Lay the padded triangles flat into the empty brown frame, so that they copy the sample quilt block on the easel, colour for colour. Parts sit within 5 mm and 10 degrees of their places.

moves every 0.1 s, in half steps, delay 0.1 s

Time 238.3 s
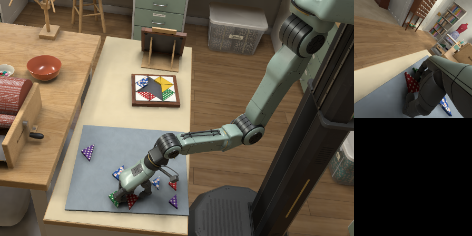C543 R493787445500600500407500462026t522524629i522587631m508552590r487549579e595738499

Rt500505500i501495500
Rt500500499i500499499
Rt500502499i500497499m500500498r500500499
Rm500499496r500500496
Rt500503499
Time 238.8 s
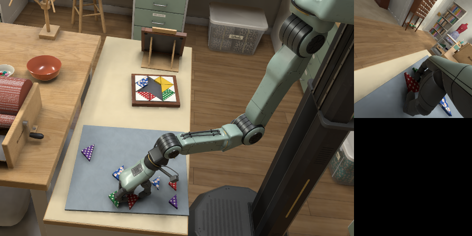C543 R493787445500600500407500462022t522527629i522584631m508552588r487549578e595738499

Ri500496499m500500496r500500496
Rm500500496r500500497
Ri501496499r500501497
R500500500m500500497
R500494500
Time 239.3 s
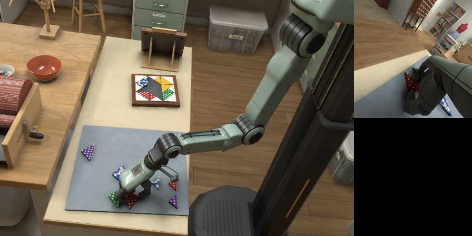C543 R493787445500600500407500462022t522527629i523584631m508552582r487549572e595738499

R500486500m500501498r499501499
R500472500
R500460504
R500458518500502500500
R500466536500506500500
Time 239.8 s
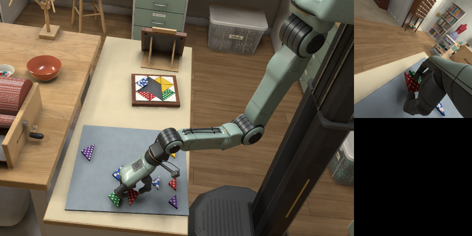C543 R493779447500600500407500463022t522527629i523584631m508553580r486550572e595738499

R502480566500512500500
R501492593500516498500
R503498610500520498500
R504500620500522500500
R502502625502524500500
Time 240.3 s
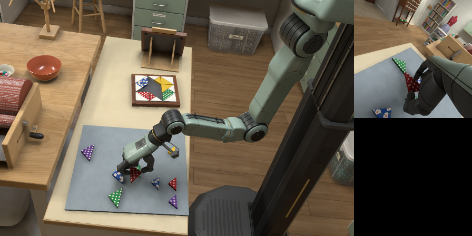C543 R493776473500600499402500478022t522527629i523584631m508553580r486550572e603740506

R503500627502524500500
R503500627502522500500
R502500625502522500500
R502502625502524500500
R503500627502524500500
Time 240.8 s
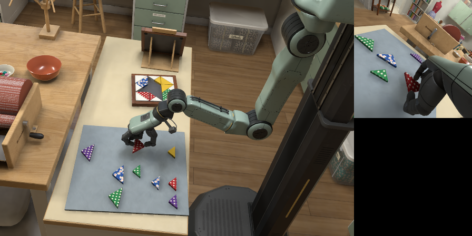C543 R494776508500600498400500500022t522527629i523584631m508553580r486550572e607740509

R503500627504524500500
R501500627504522500500
R501500627502522500500
R503500627502524500500
R503500627504524500500
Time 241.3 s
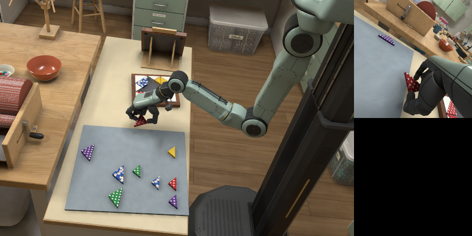C543 R495776543500600498402500522022t522527629i523584631m508553580r486550572e604740513

R501500627504524500500
R500500625502524500500
R500500625502522500500
R502500625502522500500
R502502623502524500500
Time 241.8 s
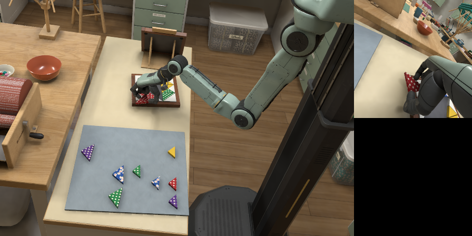C543 R496776577500600498410501543022t522527629i523584631m508553580r486550572e594738523

R501508611504520500500
R500514591504516500500
R501516560502512502500
R500514534502508502500
R498508514
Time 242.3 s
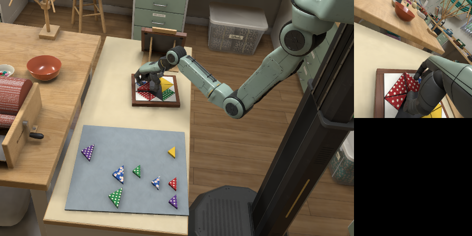C543 R496780599500600499416500555022t522527629i523584631m508553580r486550572e589735531

R498504502
hold
hold
hold
R498504500
R498508500
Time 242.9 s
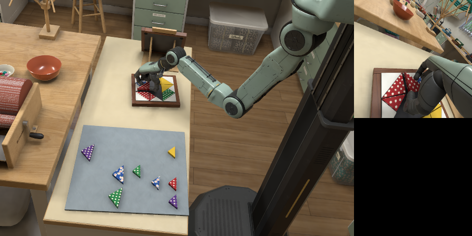C543 R496781599500600500416500555022t522527629i523584631m508553580r486550572e589735531

R498510500
R500510500
R500510500
R500508498t501502500
R498504498
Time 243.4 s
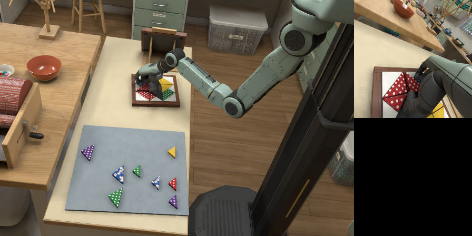C543 R495783599500600500416500555022t522527629i523584631m508553580r486550572e589735531

R496502498
R496500498
R498500498
hold
hold
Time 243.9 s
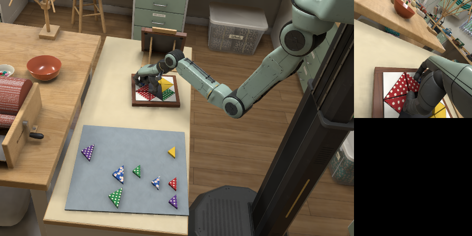C543 R495784599500600500416500555022t523527629i523584631m508553580r486550572e588735531

Rt500502499i500498499
Rt500501500i500499500
Rt500499500i500501500
hold
Rt500499500i500501500
R498500500t500498500i500502500
Rt500496500i500504500
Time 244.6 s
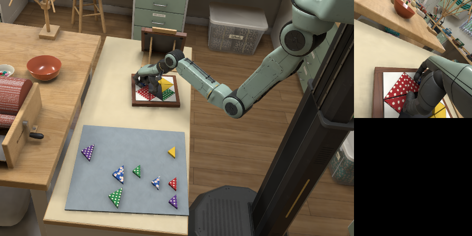C543 R495784599500600500416500555024t523526630i523585631m508553580r486550572e588735531

R500500500t500497500i500505500
Ri499504500
hold
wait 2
R500496500
R500490500
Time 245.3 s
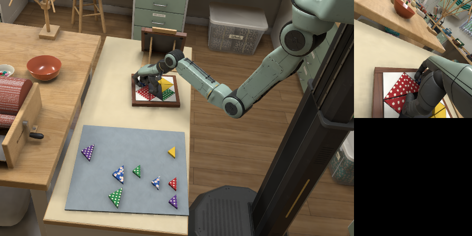C543 R495784599500600500416500555030t523523630i522590630m508553580r486550572e588735531

R504480498m500500503r500499503
R507476495t499501499i500499500m500500506r500498505
R507482495m500500507r500499506
R504490498m500500505r501499505
Rm500500503
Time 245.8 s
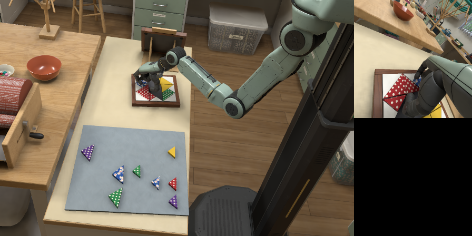C543 R496779598500600500416500555028t522523629i522589631m508553587r486549577e589735531

Rm500500502
Rr500500501
hold
R500500500500498500500
R500498498
R499496494
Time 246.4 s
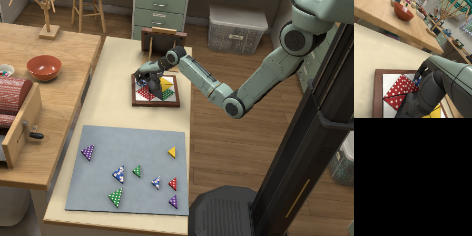C543 R496779598500600500416500554028t522524629i522589631m508553589r487548580e589735531

R497492474
R494490448500496500500
R490490417500494500500
R485492389500492500500
R484494375500490500500
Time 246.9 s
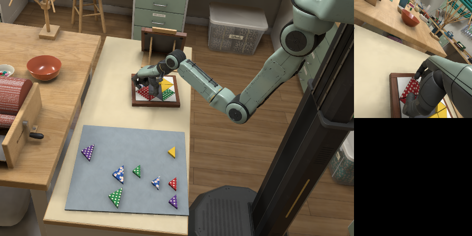C543 R494776580500600500414499551028t522524629i522589630m508553589r487548580e593737523

R483498369500490498500
R483500369498490498500
R483502369498490500500
R485502369498490500500
R485500369498490500500
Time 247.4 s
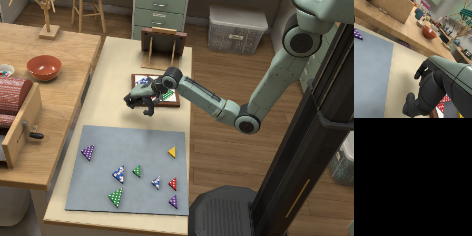C543 R489776543500600501410500543028t522524629i522589630m508553589r487548580e599739513

R483500371498490500500
R483502369498490500500
R483500369498488500500
R483500371498488500500
R483500371498490498500
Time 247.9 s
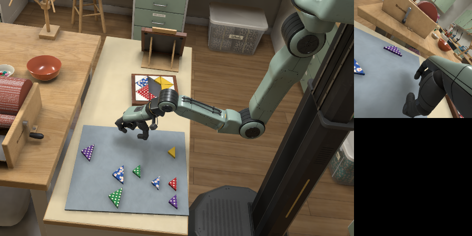C543 R485776507500600501406499533028t522524629i522589631m508553589r487548580e599739507

R483500369498490498500
R483500369498490500500
R483500369498490500500
R483500369498490500500
R483504371498490500500
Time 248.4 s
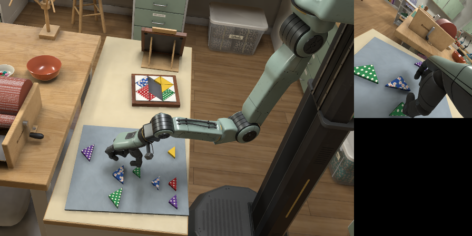C543 R480776470500600501403500525028t522524629i522589631m508553589r487548580e589737498

R484512379498490500500
R486520393498490500500
R489524423
R493522457498496500500
R498514480
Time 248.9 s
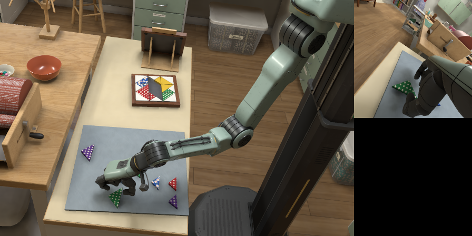C543 R477782445500600501402500518028t522524629i522589630m508553589r487548580e581733488

R500506496
hold
R500502502498500500500
R500500500
hold
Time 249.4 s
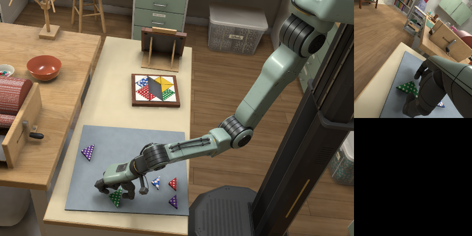C543 R477783444500600500402500518028t522524629i522589631m508553589r487548580e581733488

R498502500
R494510501500502500500
R490518501500504500500
R492520501
R498516500500502500500
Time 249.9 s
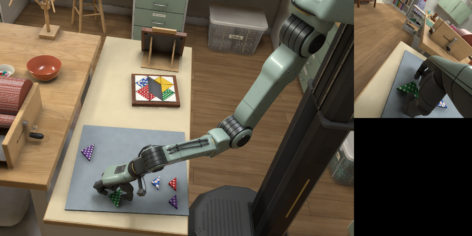C543 R476786444500600500402500520028t522524629i522589631m508553589r487548580e580732487

R500508500
hold
hold
Rt500502500i500498500
Rt500505500i500495500
hold
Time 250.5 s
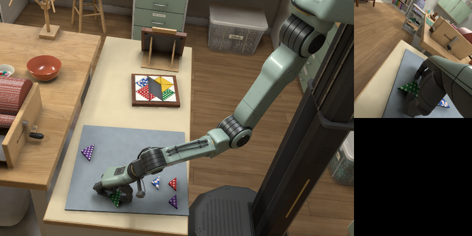C543 R476787444500600500402500520025t522525629i522587631m508553589r487548580e580732487

Rt500504500i500495500
Rt500499500i500499500
Rt500501499i500497499m500500498r500500498
Rm500500496r500500496
Rt501503499i501497499
Rt500503499m500500496r500500496
Ri500496499m500500496r500500497
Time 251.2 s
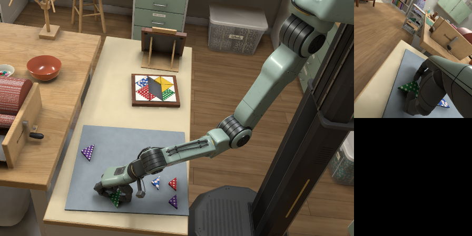C543 R476787444500600500402500520022t522527629i523584631m508553585r487548576e580732487

Rm500500496r500501497
Rm500500497r500501498
hold
R500494500r500501498
R500486500
